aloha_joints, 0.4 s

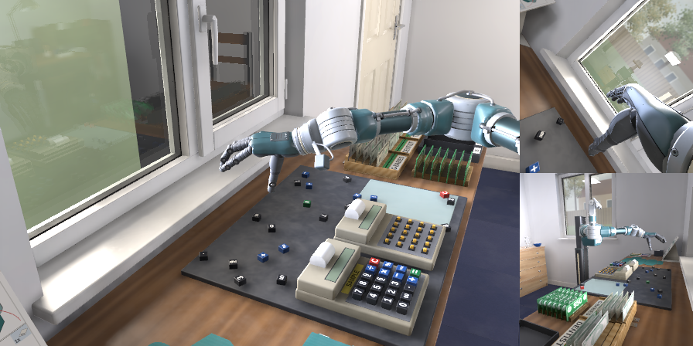R joints 88 50 -87 100 38 -41 44, 693 -124 976, 52 1 -85, 77 42 48, 96, tips 15 -12 123, 21 106 124, 4 106 125, -13 107 122, -28 104 102. Torso joints 597. Base. Camera 224 684 1413, 43 -80 -42, -88 -47 -1
[1.538, 0.878, -1.525, 1.751, 0.664, -0.708, 0.771, 1.00, 0.015, -0.012, 0.123, 0.021, 0.106, 0.124, 0.004, 0.106, 0.125, -0.013, 0.107, 0.122, -0.028, 0.104, 0.102, 0.597, 0.000, 0.000, 0.000]

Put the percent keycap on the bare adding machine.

[1.526, 0.820, -1.481, 1.707, 0.814, -1.129, 1.059, 1.00, 0.015, -0.012, 0.123, 0.021, 0.106, 0.124, 0.004, 0.106, 0.125, -0.013, 0.107, 0.122, -0.028, 0.104, 0.102, 0.597, 0.000, 0.000, 0.000]
